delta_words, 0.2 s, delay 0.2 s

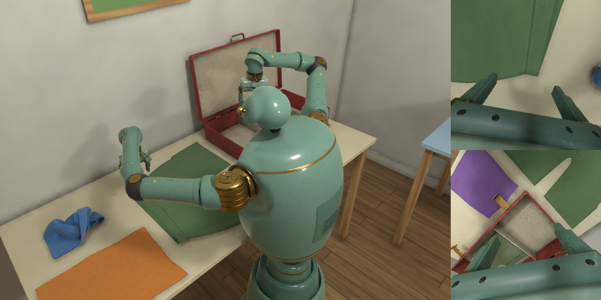R 93 702 1357, -4 100 7, -99 -3 -16, 99. L -424 919 1151, -10 99 10, -75 -1 -66, 101. Base. Camera 1037, -2 57 82, 100 4 0

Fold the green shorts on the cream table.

R left 36 down 13 away 4 cw 14 tipleft 2 L down 1 tipaway 0 close 7
